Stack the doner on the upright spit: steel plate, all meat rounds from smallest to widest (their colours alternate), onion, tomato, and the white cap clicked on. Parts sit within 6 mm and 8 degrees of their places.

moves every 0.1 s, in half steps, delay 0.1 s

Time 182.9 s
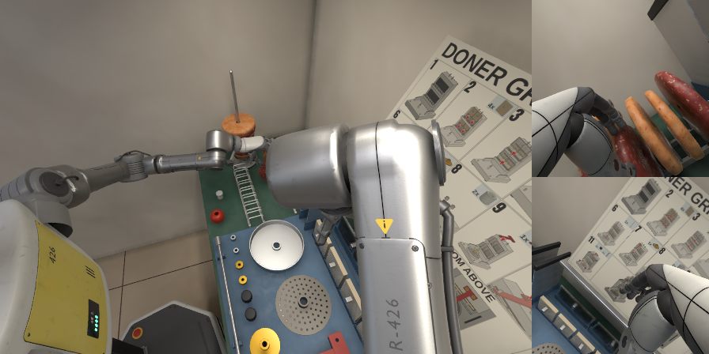C548 R532594309500600500589500546104t509490633i525612635m507613635r489613631e514581218 L496683436544589513415546475050t513482634i525416635m506417636r488415631e366667413

L462522486505500475500
L463510489506500481500
L466492488505500487500t500498500i500502500m500501500r500502500
L467474489499498493500t500499500i500505500m499500500r500505500
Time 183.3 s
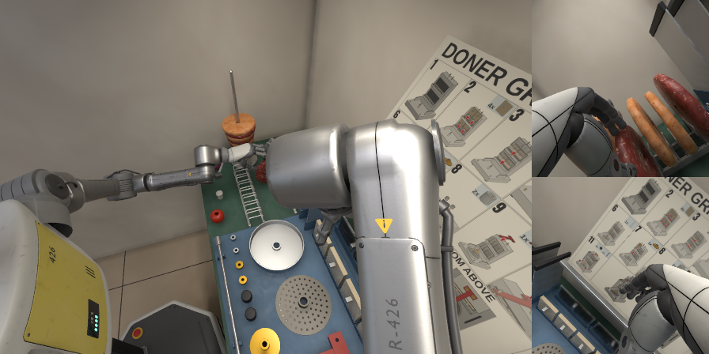C548 R532595309500600500589500546104t509490633i525612635m507613635r489613631e514581219 L488686433560578517425562478049t513483634i525416635m507419635r488415631e355679402

L469468490495494497500
L480476496487486495500i500505500r500505500
L489492499480478491500i500505500m500499500r500505500
L496500498477474492500t501484498i499507499m500505499
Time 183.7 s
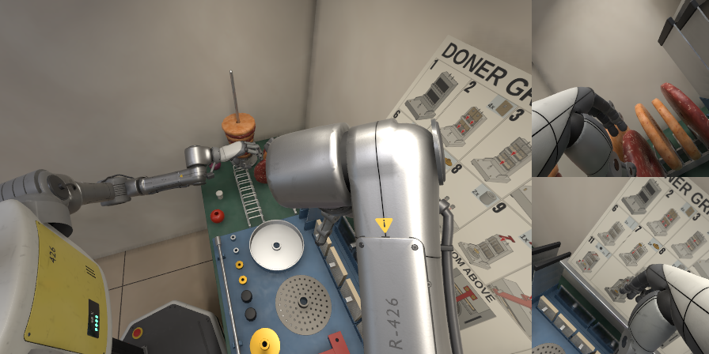C548 R532594309500600500589500546104t509490633i525612635m507613635r489613631e514581219 L482681432562576517429564471046t513482634i525421635m506419635r488420631e351682398

L496500498477472492500t500498500i500501500m500502500r500501500
L496498500475470491500t500497500i501500500m500505500r500501500
L496500500475470491500t500500501i501499501
L496500500477472492500t501485497i499507499m500504499
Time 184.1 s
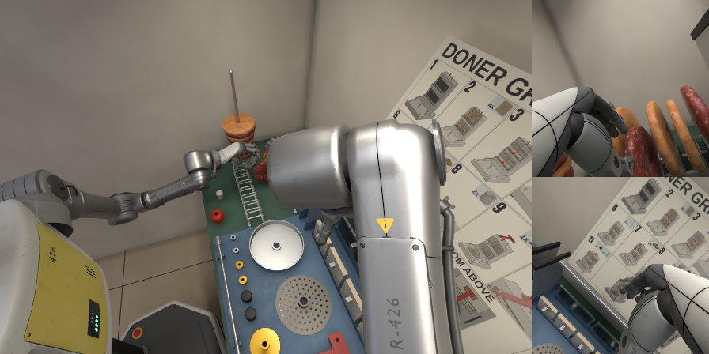C548 R532595309500600500589500546104t509490633i525612635m507613635r489613631e514581219 L482681432564575516442561446037t514476634i525425635m506422635r488424631e358692383

L496500500477472492500t500499500i499500500m500501500e549526440
L496500500475470491500t500501500i500499500m500501500
L496500500475470491500e553518445
L495500497475472491500e539510467
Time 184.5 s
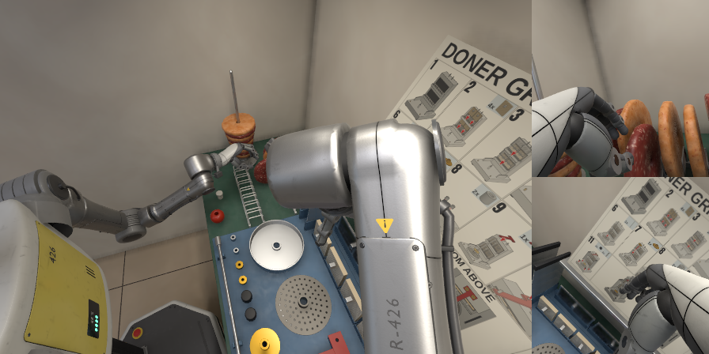C548 R532595309500600500589500546104t509490633i525612635m507613635r489613631e514581219 L481682432565574516459552425030t515472634i524427635m506425635r488424631e368698369

L496500500477472492500e525502488
L496500500477472492500e517496502
L496500500475472491500e518496505
L494500499475472491500e525498500
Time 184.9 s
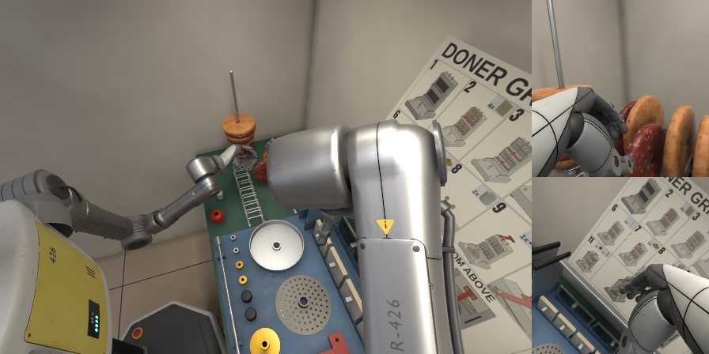C548 R532594309500600500589500546104t509490633i525612635m507613635r489613631e514581219 L480682432567573516480539410032t515473634i525425635m506425635r488424631e373699365

L496500500475472491500e524496506
L496500500474472493500e518492517
L495500502476472494500e523492513
L493500501477472492500e525492512
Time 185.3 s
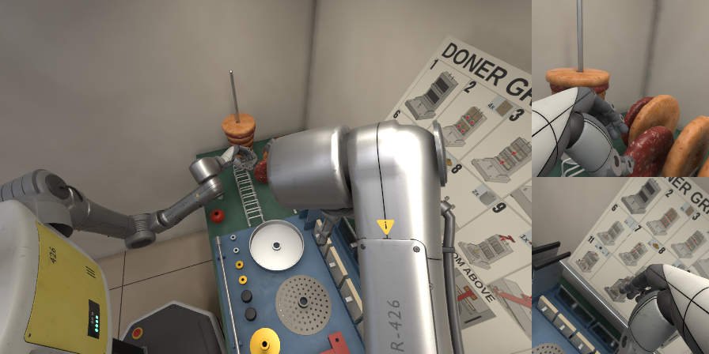C548 R532595309500600500589500546104t509490633i525612635m507613635r489613631e514581219 L479682432568571517502521402032t515473634i525425635m506425635r488424631e377698367

L494500499475474491500e527494508
L496500500479476493500e524492511
L497500501484482496500e516490516
L497498501490490497500
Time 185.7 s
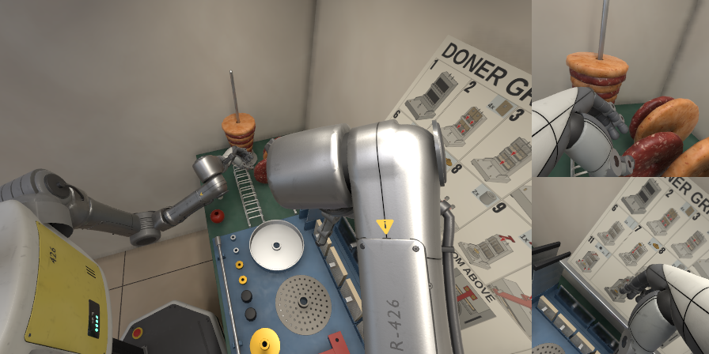C548 R532595309500600500589500546104t509490633i525612635m507613635r489613631e514581219 L478683433569570519523503403032t515473634i525425635m506425635r488424631e382697368

hold
hold
hold
hold
hold
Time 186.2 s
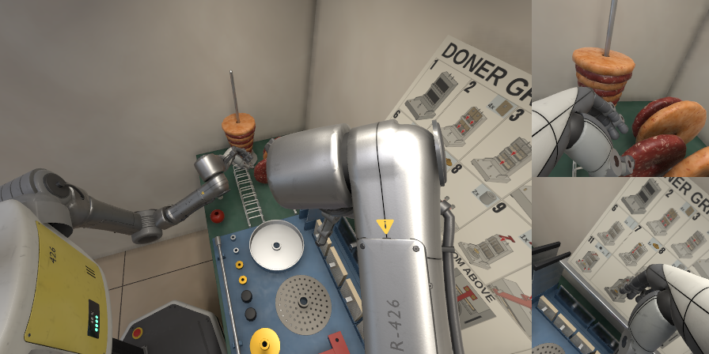C548 R532595309500600500589500546104t509490633i525612635m507613635r489613631e514581218 L478683433569570519527499404032t515473634i525425635m506425635r488424631e383697369

L500500500
hold
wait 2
L517510507502504501500e507494513
L536522518502506501500e513492518
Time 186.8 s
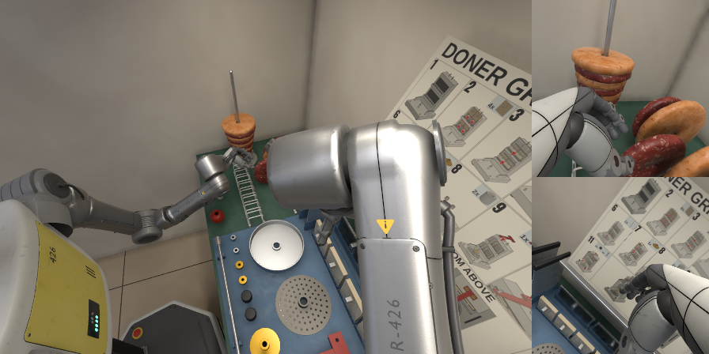C548 R532595309500600500589500546104t509490633i525612635m507613635r489613631e514581218 L478683433569570519527499404032t515473634i525425635m506425635r488424631e383697369

L539528517e516492513
L533530511
L529528509
L526526507
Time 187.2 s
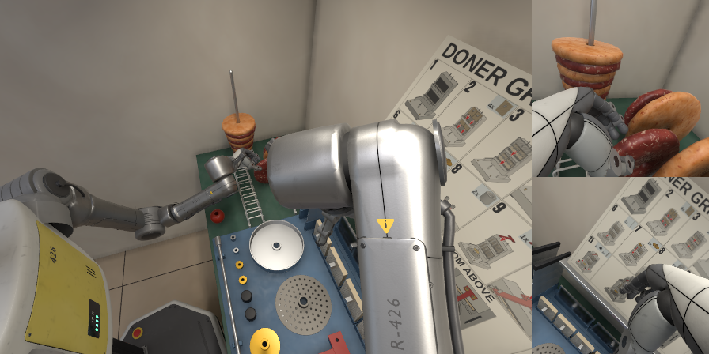C548 R533595309500600500589500546104t509490633i525612635m507613635r489613631e514581219 L486689436569570517524500403032t515473634i525425635m506425635r488424631e386695371

L514516503
hold
hold
Lt500499500i500502500m500501500r500502500
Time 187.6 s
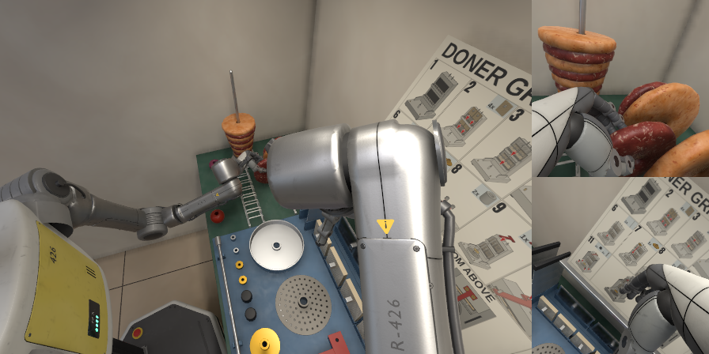C548 R532595309500600500589500546104t509490633i525612635m507613635r489613631e514581218 L490693437569570517524500403032t515473634i525425635m506425635r488424631e388695371

Lt501496500i500505500m500505500r500505500
Lr500505500
Lt501496500i500505500m500505500r500505500
Lt501497500i500505500m500505500r500505500
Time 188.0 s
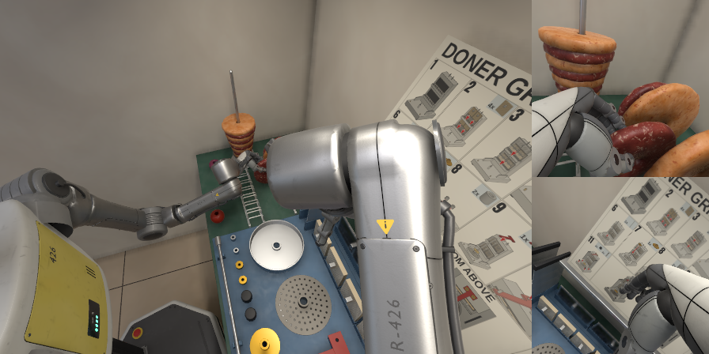C548 R532595309500600500589500546104t509490633i525612635m507613635r489613631e514581218 L490693437569570517524500403024t515470634i525430635m506429635r488429631e388695371

Lt500497500i500505500m500505500r500505500
Lt500497500i500505500m500505500r500505500
Lt500499500i500506500m500505500r500505500
Li500501500m500500499r500506500
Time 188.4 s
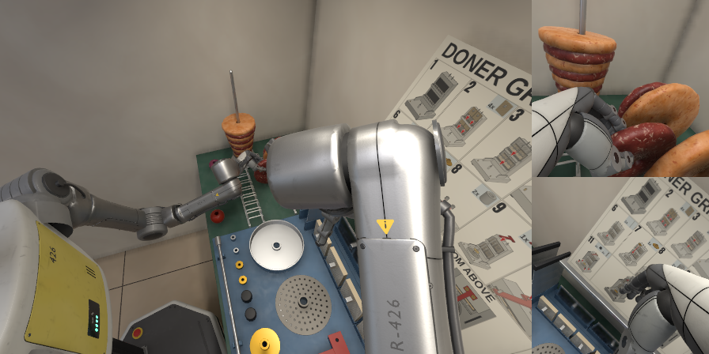C548 R532595309500600500589500546104t509490633i525612635m507613635r489613631e514581218 L490693437569570517524500403018t515468634i525435636m506435635r488435632e388695371

Lt502483495i499508497m500503498r500504500
Lt504467487i497515493m500506496r500504498
Lt505458480i497521490m500511495r500507497
Lt505461481i497522490
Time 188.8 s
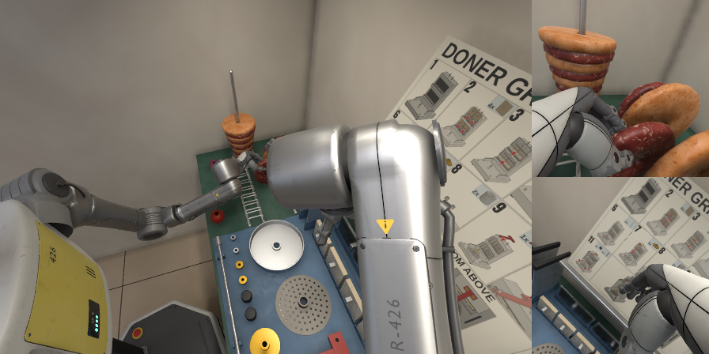C548 R532595309500600500589500546104t509490633i525612635m507613635r489613631e514581218 L490693437569570517524500403014t516466634i525436635m506436634r488437632e388695371

Lt505462482i496523490m499511496r501506498
Lt505462482r501507497
Lt505462481
Lt505462482
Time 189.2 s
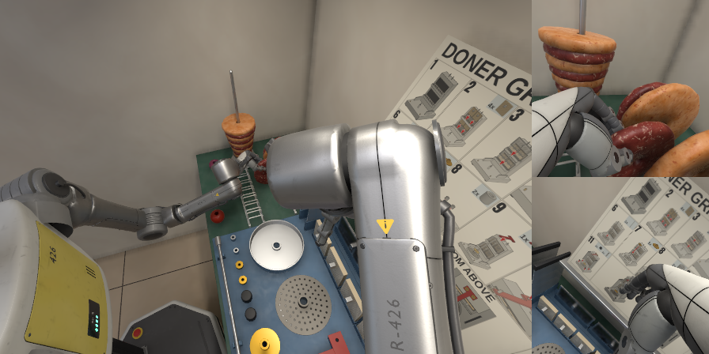C548 R532595309500600500589500546104t509490633i525612635m507613635r489613631e514581218 L490693437569570517524500403012t516465634i519436635m506437634r489438631e388695371

L496494498t504462481r500505498
L492470498t504462482i503523490
L486440497t504461482
L478412495t504462481e517486523
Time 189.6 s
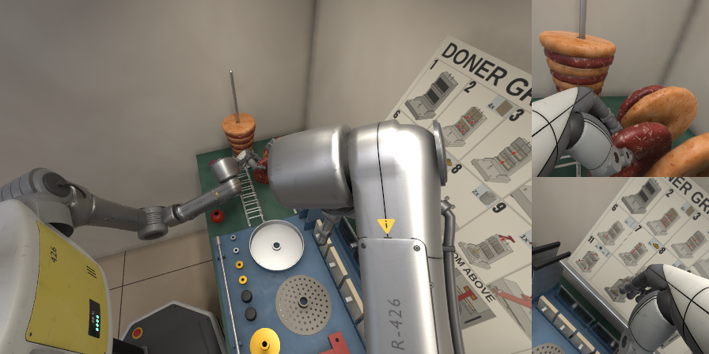C548 R533595309500600500589500546104t509490633i525612635m507613635r489613631e514581218 L490689437569570517524500403012t516466634i518437635m505437634r489439631e388695371

L475394491501500498500t503461481i504524489r500503499e522482530
L475392486508500502500t503462481e527480529
L479396484515498506500t503462482e529478525
L484408480525496509500t502462482e525478525
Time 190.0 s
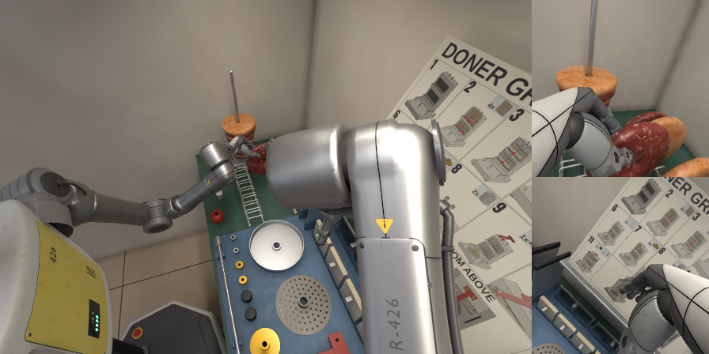C548 R532594309500600500589500546104t509490633i525612635m507613635r489613631e514581218 L485668435568570520525504403012t516465634i517436635m505437634r489439630e392691376

L484416475532496513500t502462482i504525489e518480526
L485422473534496512500t502462481e518482526
L487424474534494512500t502462481e517480528
L488426477534494512500t501462482i501524489m500510495e516476529
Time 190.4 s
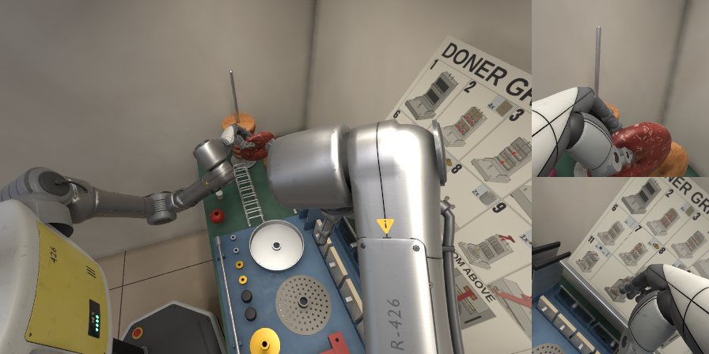C548 R532595309500600500589500546104t509490633i525612635m507613635r489613631e514581218 L481651431561569538526528408012t516465634i520436635m506437634r489439631e396687382

L488426480534496512500t501462482e514474533
L489428483534496512500t501462482i499522490e513472535
L490430485536494513500t501461481i493514494e512470536
L491434488533494514500t501460481i493511495r500507497e510470535
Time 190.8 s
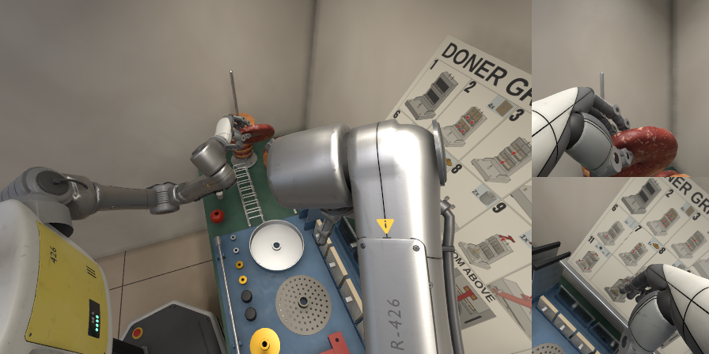C548 R532595309500600500589500546104t509490633i525612635m507613635r489613631e514581218 L479636427552563558526553419012t516467634i529439635m506437635r489436632e400682388

L491436491534496512500t501461481i495516493e512480520
L492436493534496512500t501462482i496521491e510488510
L491438495534496512500t501463483
L494440499534496512500t501463483
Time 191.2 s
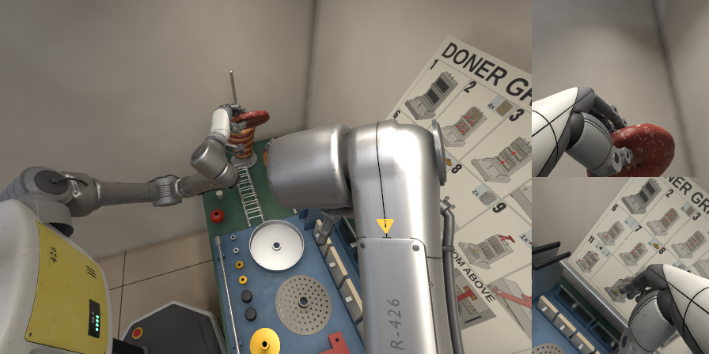C548 R532595309500600500589500546104t509490633i525612635m507613635r489613631e514581218 L477622426544551574522574436013t516465633i527436636m506436635r489437631e402677393

L494444503536494513500t501463482m500512494
L495444509536494513500t501463482i495520491
L498448512534496512500t501463482
L498450517534496512500t501463483i496521491e477464546
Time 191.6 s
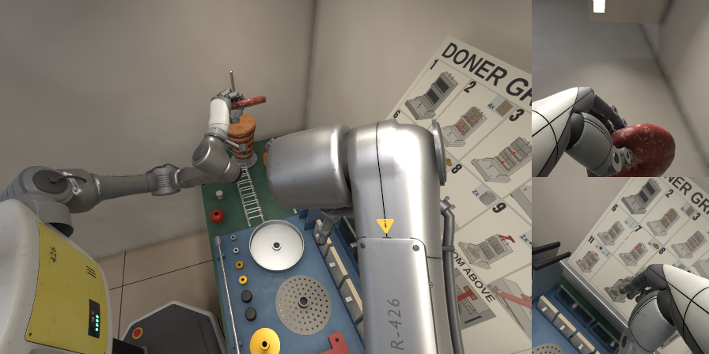C548 R532595309500600500589500546104t509490633i525612635m507613635r489613631e514581218 L476609428536534587516590459013t516465633i525436636m506436635r489437631e401671401

L497452521534496512500t501463483i497522490r500505498e470460550
L495454529534496512500t501463483e462460548
L490458538534496512500t501463483i495520491e453460547
L483464555534496512500t501463483e438456550
